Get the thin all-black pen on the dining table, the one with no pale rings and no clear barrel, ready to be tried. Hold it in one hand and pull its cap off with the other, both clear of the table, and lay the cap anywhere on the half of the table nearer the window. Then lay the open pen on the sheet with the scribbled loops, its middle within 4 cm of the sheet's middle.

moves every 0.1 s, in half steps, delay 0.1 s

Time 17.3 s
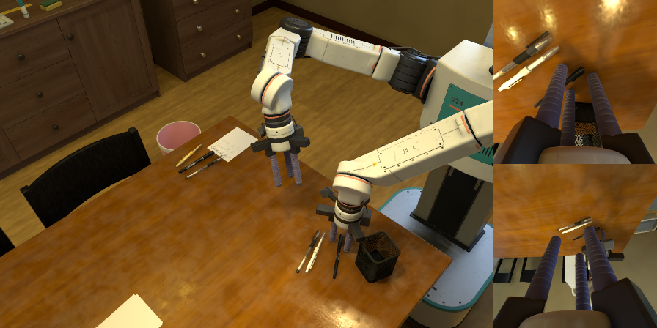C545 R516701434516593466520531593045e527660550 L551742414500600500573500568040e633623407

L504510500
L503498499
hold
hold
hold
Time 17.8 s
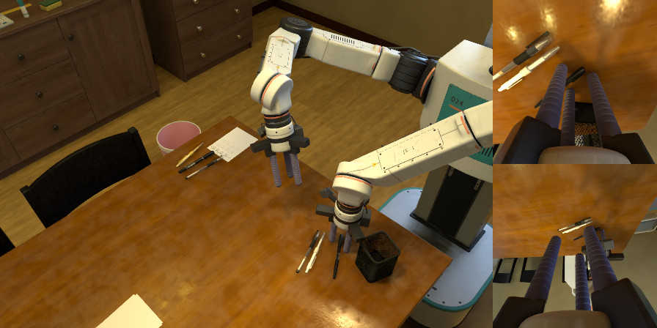C545 R516701433516593466520531593045e527660550 L551742414500600500573500568040e633623407

hold
hold
L504502501
L504506501500500500474
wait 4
L503506499
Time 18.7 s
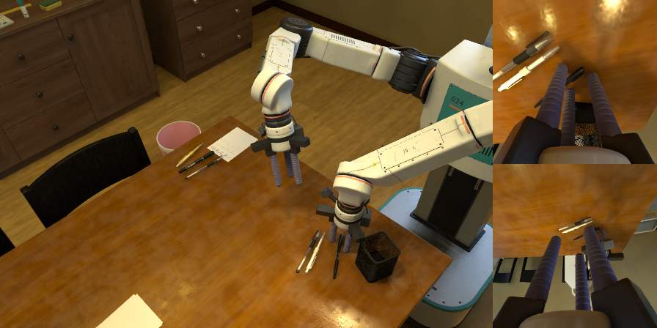C545 R516701434516593466520531593045e527660550 L551742414500600500573500568033e633623407

hold
hold
L505506498500500500494
hold
hold
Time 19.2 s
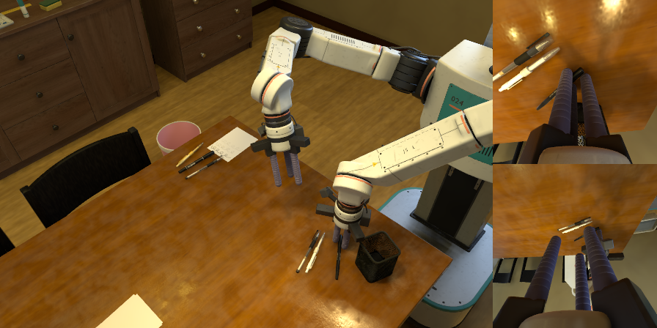C545 R516701434516593466520531593045e527660550 L551742414500600500573500568018e633623407

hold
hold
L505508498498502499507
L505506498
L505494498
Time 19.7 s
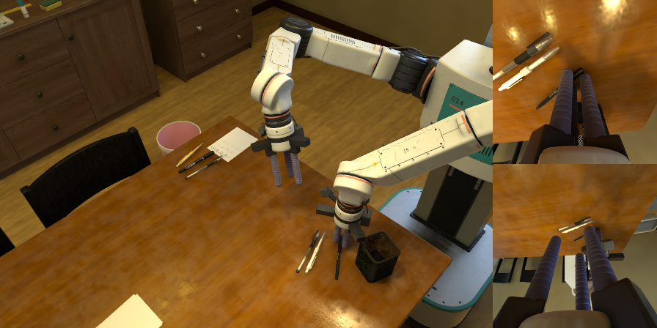C545 R516701434516593466520531593045e527660549 L551742414499600500573500568016e633623407

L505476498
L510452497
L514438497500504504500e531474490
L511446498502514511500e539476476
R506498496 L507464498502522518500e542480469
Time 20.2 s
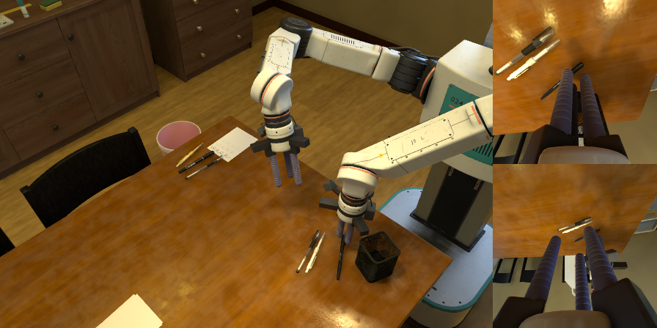C545 R516701434516593466520531593045e527660550 L553733413498600499574502567014e638618407

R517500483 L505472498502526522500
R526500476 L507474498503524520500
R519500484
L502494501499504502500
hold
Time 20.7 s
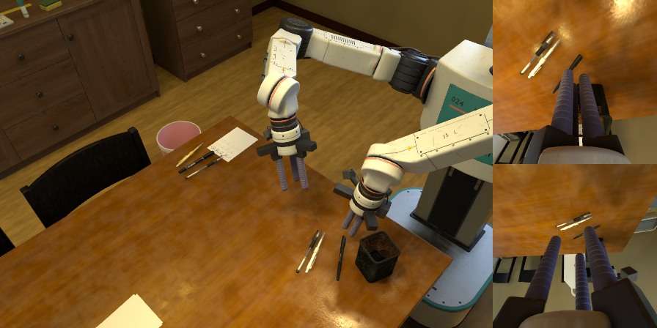C545 R520701430516593466520531593045e527659547 L554726412483598503584513552014e649612399

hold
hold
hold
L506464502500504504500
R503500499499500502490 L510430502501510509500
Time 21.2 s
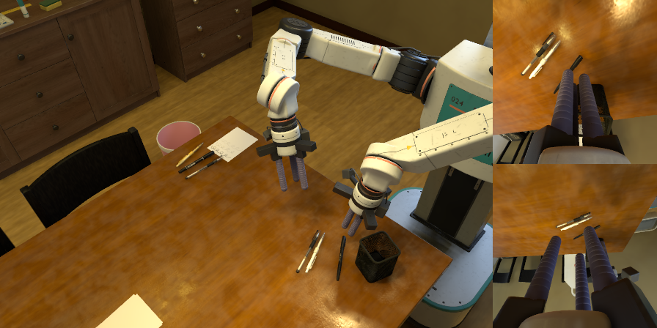C545 R519701430516593466520531593045e527659547 L554726413483599503585513551014e649612400

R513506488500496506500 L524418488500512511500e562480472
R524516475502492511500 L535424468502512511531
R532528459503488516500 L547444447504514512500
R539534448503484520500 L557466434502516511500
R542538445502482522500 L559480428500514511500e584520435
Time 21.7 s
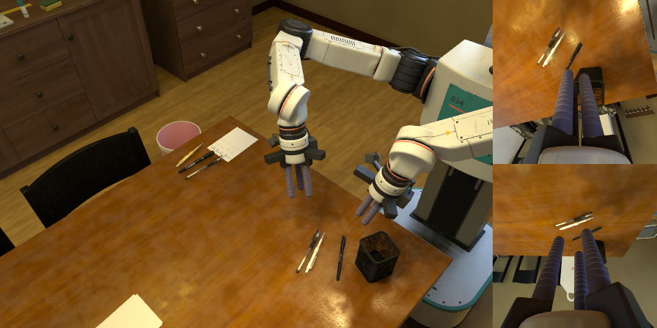C545 R523705424510594467512531594035e526659542 L561707406473596507588522542014e668607391

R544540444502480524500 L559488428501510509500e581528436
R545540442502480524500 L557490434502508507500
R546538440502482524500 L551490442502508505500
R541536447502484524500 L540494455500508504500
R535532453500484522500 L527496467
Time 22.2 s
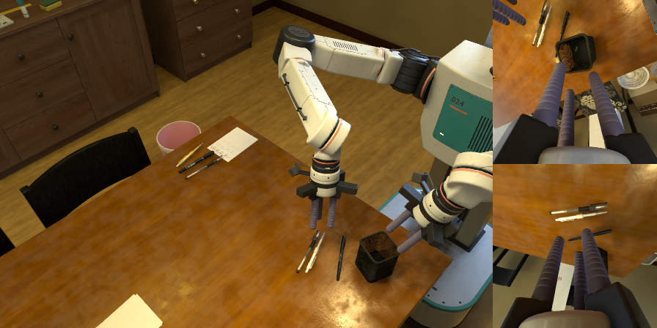C545 R535717408495596471488528595035e526655524 L576703387466593511590529533045e692613377

R529522464501488515500 L514496484
R519516477500492511500
R511508489500496506500
hold
hold
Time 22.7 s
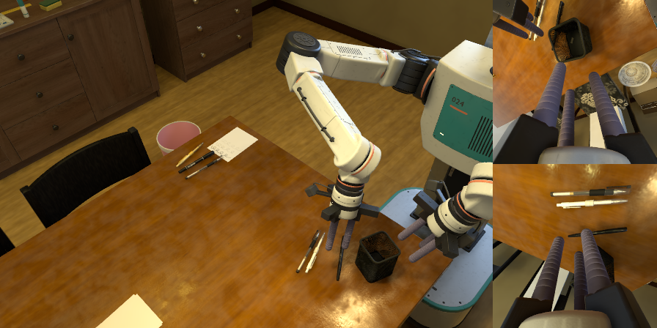C545 R542723399485595471475524594035e527654512 L580703383465593512590530531045e696615375

hold
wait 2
R499498502
R499498504
hold
hold
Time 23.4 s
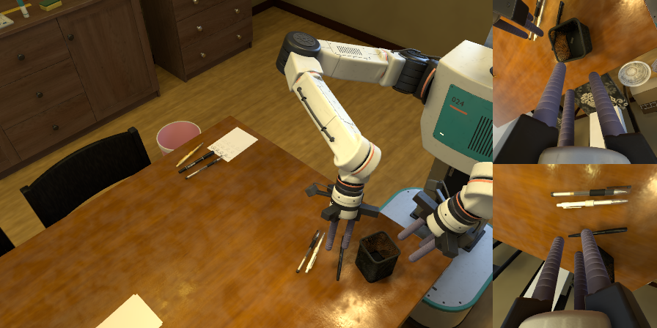C545 R542723399485595471475524594035e527654512 L580703383465593512590530531045e696615375

hold
R503508499506500496500
R506522496514500492500
R510534491523498489500
R512538490528498487500
R511538493529500485500
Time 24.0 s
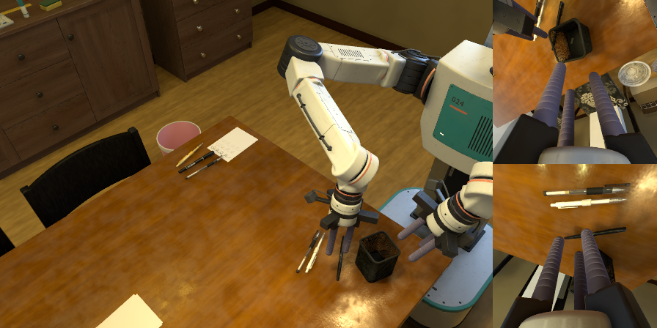C545 R543728398490598481476516596035e528654506 L580703383465593512590530531045e696615375

R510534495527500485500 L502498501
R508534495516498491500
R507532494
R503524499500500500500
R500516500
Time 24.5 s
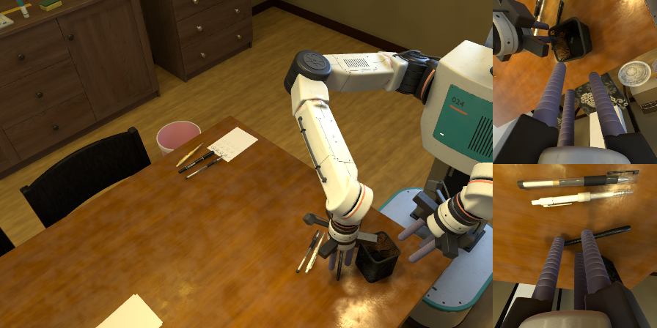C545 R545738396500600500475500597035e532658492 L580703382465593512590530531045e696615375

R500506500
hold
R501498503
hold
hold
R501502503
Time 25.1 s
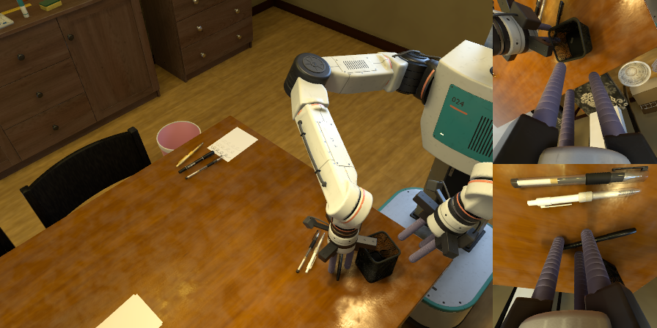C545 R545741396500600500476500597035e532659492 L580703383465593512590530531045e696615375

R501506503
R501508503
R502510501
R502510501
R501498503
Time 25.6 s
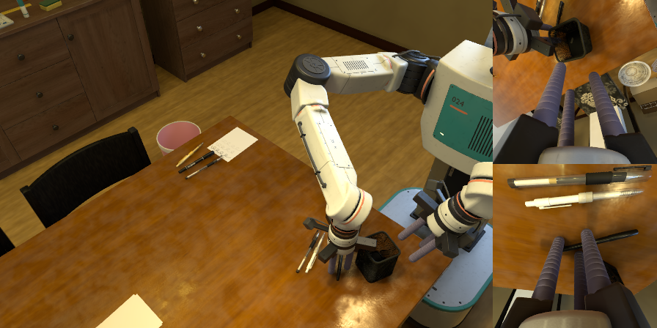C545 R545742396500600500476500597035e531660492 L580703383465593512590530531045e696615375

hold
hold
hold
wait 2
R500502500
R500506500500500500477
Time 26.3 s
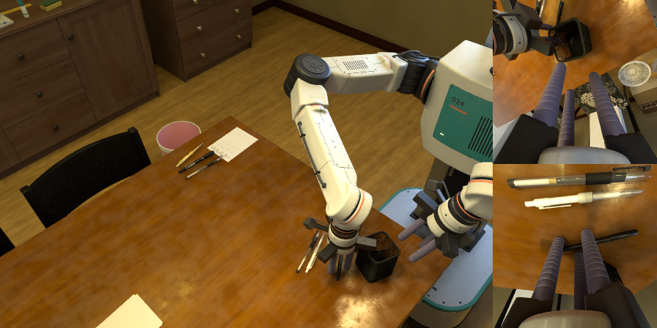C545 R545742396500600500476500597035e531660492 L580703383465593512590530531045e696615375

hold
hold
R502506501
hold
hold
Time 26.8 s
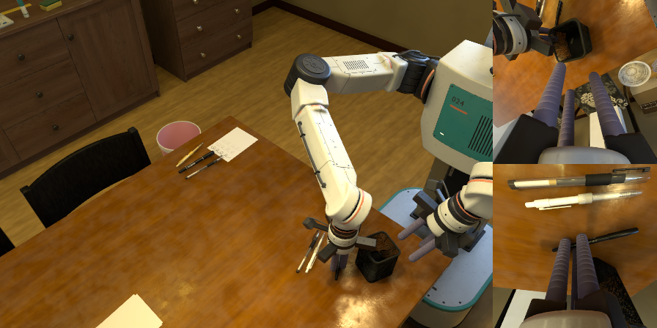C545 R545742396500600500476500597014e532660492 L580703383465593512590530531045e696615375

hold
R502492501
R499474504
R488452515
R478440526498502499500 L500496506
R478450526491510495500 L486498520
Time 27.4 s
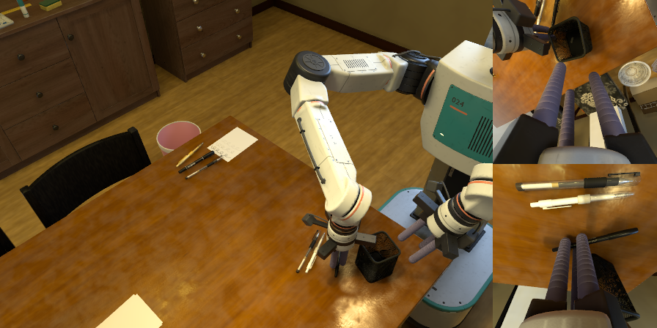C545 R544737397500600500476500597014e531657494 L580703382465593512590530531045e696615375

R476464523485520488500 L470502534
R466468534482526485500 L454502549
R456460543482526485500 L443502562e430490521
R453454551481526487500 L437502572e424492525
R454454549481526487500 L435504572e420494532
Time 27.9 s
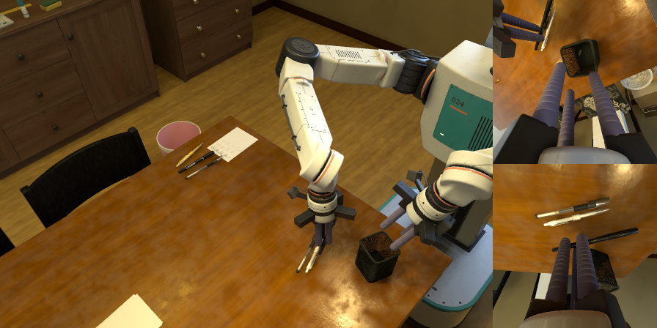C545 R535725406509599486495515599014e526657513 L570704393465593512590530531045e685611379

R457458546484524486500 L434502574e421496535
R460462538485520488500 L434502574e422500537
R470470529488516491500 L435502572e423504540
R482478521492512493500 L435502570e427508541
R492488510 L442502564e434510539
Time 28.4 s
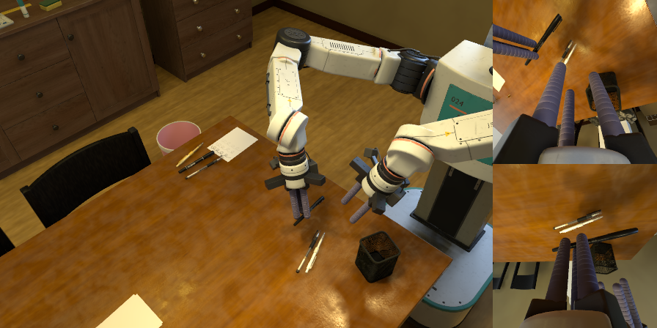C545 R523715417515594468518529594014e524662535 L551705414466593512590529531045e664610391

L449502558e442512536
L460500543e453512527
L474500531e468510518
R502496501 L487498517
hold
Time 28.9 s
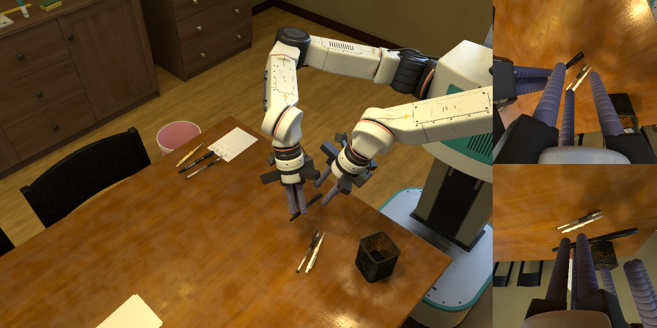C545 R521714419516593466521530593014e524662537 L538706427466593512590530531045e650612400

hold
hold
hold
hold
R504498500
hold
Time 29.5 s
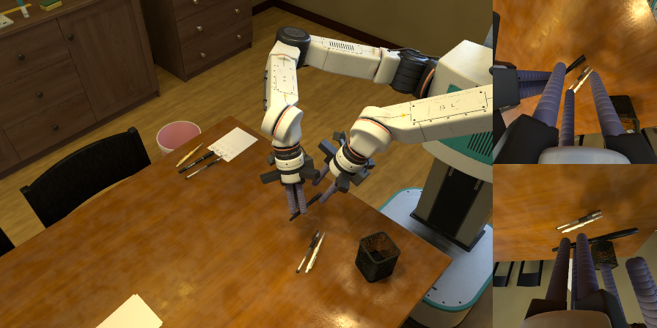C545 R521713419516593467521530593014e524662537 L537706428465593512590530531045e649612400

hold
R503498499
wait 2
L499518504
L493540508
L489546511
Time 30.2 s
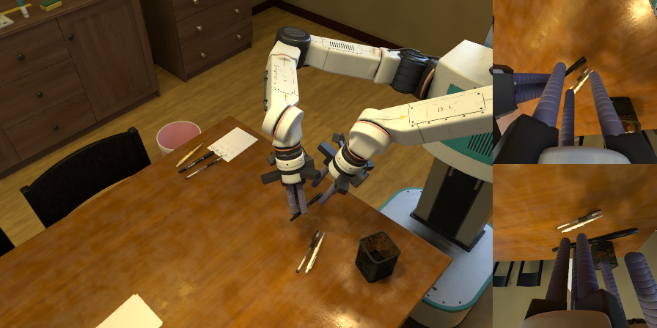C545 R522713418516593467520530593014e524662537 L536708429465593512590530531045e649612401

L492542510
L495528507
L499514504500502500500
L502504501
hold
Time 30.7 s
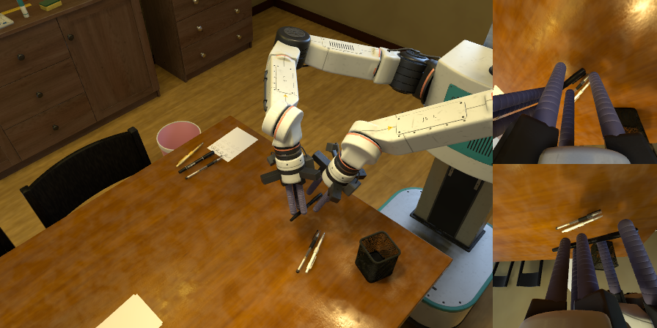C545 R521713418516593467520530593014e524662537 L534718431466593512591530530045e643616403

hold
L502498501499500502465
hold
L502498501500500500500
hold
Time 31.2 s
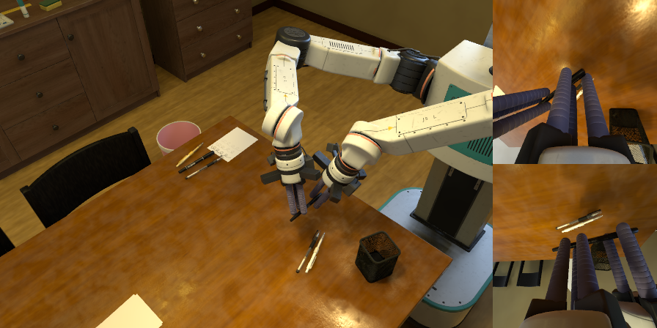C545 R522713418516593467520530593014e524662537 L534718431465593512590530530020e643615403

hold
hold
R502498501500500500515
hold
hold
hold
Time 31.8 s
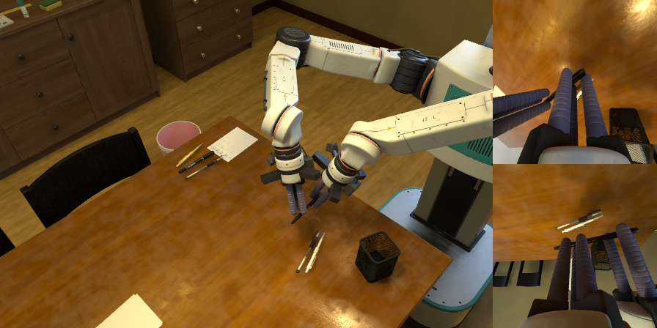C545 R521713418516593466521530593015e524662537 L534718431465593512591530530019e643616403

R504500500
R512508502505498498500
R515514506509494493500
R511510504
R506502502503498499500
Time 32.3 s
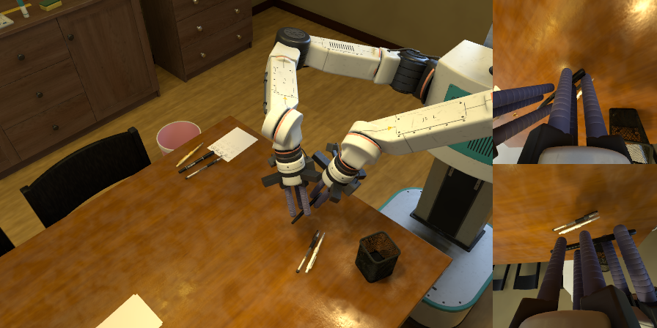C545 R523715419519593470519526595027e524662535 L534718431465593512591530530019e643616403

hold
hold
R503498499500500500481
hold
hold
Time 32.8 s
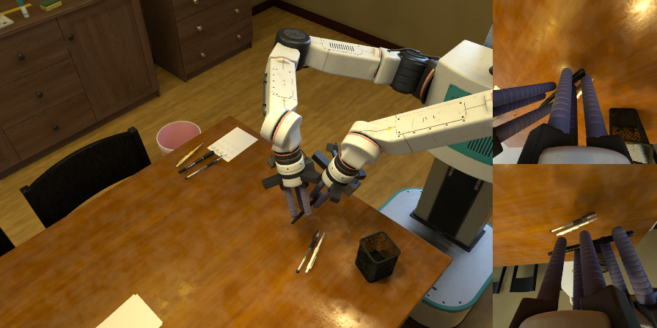C545 R523716419520594471519525595027e524662535 L534718431465593512591530530019e643616403

hold
L504498500
L509498505
L513498511e501500498
L522500521
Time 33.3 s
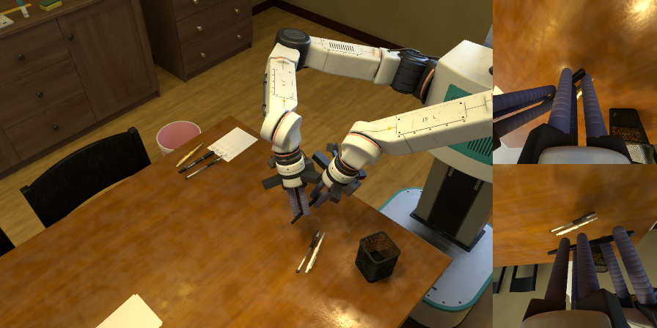C545 R524716419521594471519525595015e524662535 L534718431465593512591530530019e643615403

L528500528
L534502536
L537502539
L524502526
hold
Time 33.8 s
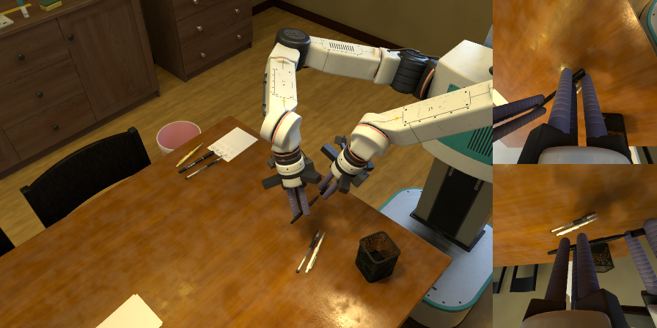C545 R523716419520594471519525595015e524662535 L541719440465593512590530530019e646611407

hold
L503498499
R502498505 L504498500
R494498521501500503500 L508508496498498493500
R483502541504502508500 L514520490495498485500
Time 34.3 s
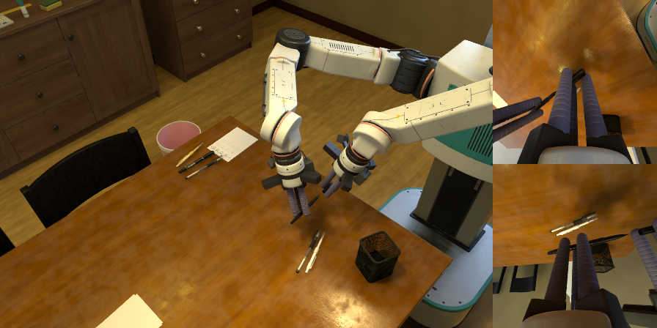C545 R523716419520594471519525595015e524662535 L542719441465593512591530530019e646610408

R471506562505502510500 L519532484491498478500e468524501
R463506576507502511500 L522538481492498471500e460532504
R460506585508502514500 L524540481490498469500e454534515
R458508591510502514500 L524538481488496468500e452536520
R457508593510502514500 L522542482492498476500
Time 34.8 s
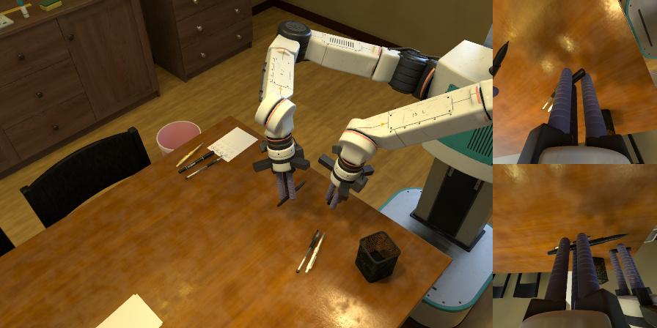C545 R514718437511596475518523596015e527663550 L547728436487599505595511530019e638616410

R458506591510502514500 L516546485495500485500
R458506591510502514500 L512540492
R458508591510504514500 L506532496
R456506590508504514500 L503522499
R456506590508502514500 L503512499
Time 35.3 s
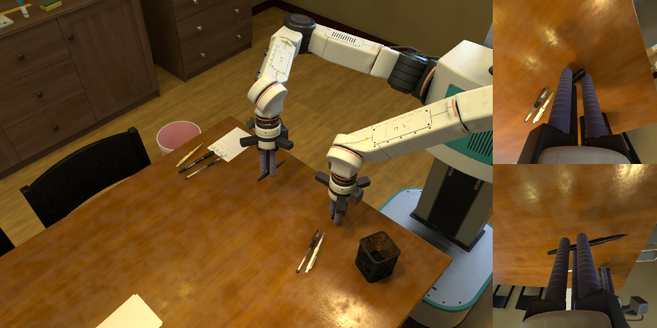C545 R502721463497598482518518597015e533667568 L550740433500600500595500531019e631622412

R457508593510502514500 L503504499
R457506593509502516500 L503500499500498500512
R455506592509502516500
R455506592510504514500 L502498501500500500500
R455506592510504514500
